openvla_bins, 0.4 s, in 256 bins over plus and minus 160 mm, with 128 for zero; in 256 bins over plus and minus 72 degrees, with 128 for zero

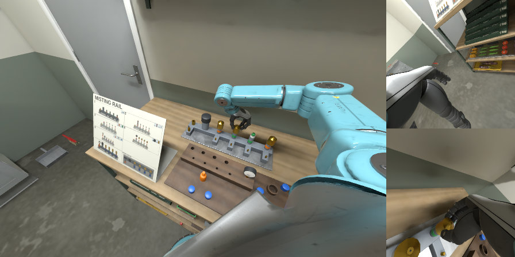R 226 -9 656, 1 68 73, 100 -4 3, 25, tips 14 25 124, 24 65 125, 5 65 125. L -398 613 353, 0 70 71, 50 62 -61, 96, tips 15 12 123, 21 -106 124, 4 -106 125. Base. Head -30 46. Camera 1435, 0 -70 -71

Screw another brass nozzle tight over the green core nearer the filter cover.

128 129 127 128 149 149 27 128 128 128 128 128 128 128 128 128 128 128 128 128 128 128 255 128 128 128 128 128 128 128 128 128 128 128 128 128 128
